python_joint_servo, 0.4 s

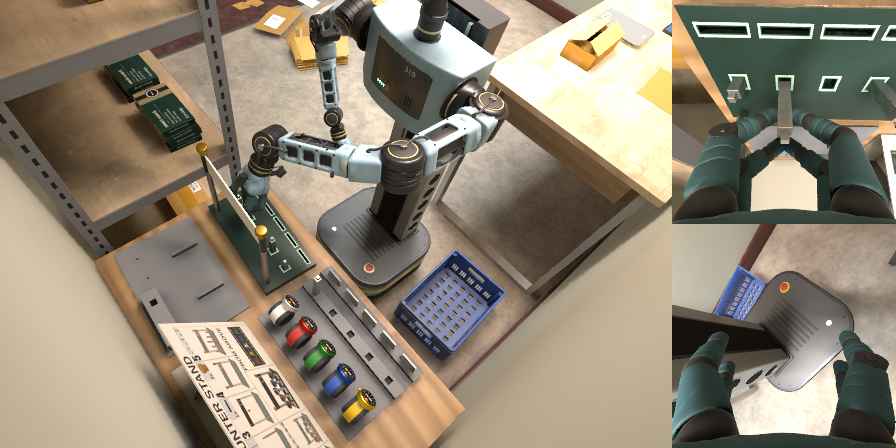R joints -23 52 -61 89 121 -8 7, 63 -168 562, 6 61 -79, 63 -64 -45, 112, tips 19 -66 131, 19 66 131, -19 66 131, -19 -66 131. L joints 94 7 -104 71 75 -66 -22, 599 -22 939, 42 -3 -91, 5 100 -2, 8, tips 19 13 130, 19 -11 130, -19 -4 128, -19 6 128. Torso joints 696. Base. Camera 860 562 1880, -39 -36 -85, -78 62 9
right.servo_j([-0.409, 0.911, -1.071, 1.548, 2.104, -0.145, 0.118])
right.gripper.move(0.112)
right.move_thumb(0.019, -0.066, 0.131)
right.move_index(0.019, 0.066, 0.131)
right.move_middle(-0.019, 0.066, 0.131)
right.move_ring(-0.019, -0.066, 0.131)
left.servo_j([1.644, 0.115, -1.823, 1.245, 1.313, -1.157, -0.380])
left.gripper.move(0.008)
left.move_thumb(0.019, 0.013, 0.130)
left.move_index(0.019, -0.011, 0.130)
left.move_middle(-0.019, -0.004, 0.128)
left.move_ring(-0.019, 0.006, 0.128)
torso.move(0.696)
base.move(0.000, 0.000, 0.000)

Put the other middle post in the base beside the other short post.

right.servo_j([-0.408, 0.911, -1.073, 1.549, 2.103, -0.142, 0.119])
left.servo_j([1.629, 0.092, -1.829, 1.213, 1.316, -1.169, -0.385])
left.gripper.move(0.000)
left.move_thumb(0.018, -0.006, 0.122)
left.move_index(0.019, 0.018, 0.111)
left.move_middle(-0.019, 0.018, 0.112)
left.move_ring(-0.019, -0.017, 0.114)
